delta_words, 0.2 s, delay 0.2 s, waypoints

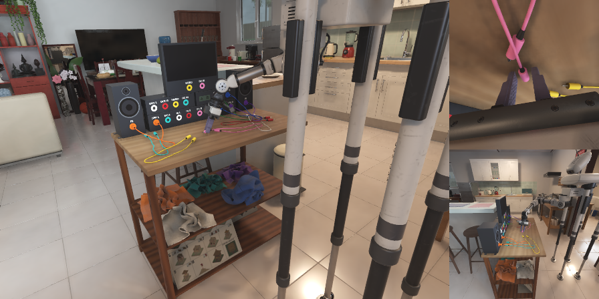R -103 391 1188, -37 93 -7, 21 1 -98, 26. Base. Camera 1209, -2 39 92, 100 5 0

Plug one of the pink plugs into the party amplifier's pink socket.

R left 1 down 1 tipaway 0 close 26 B500500500
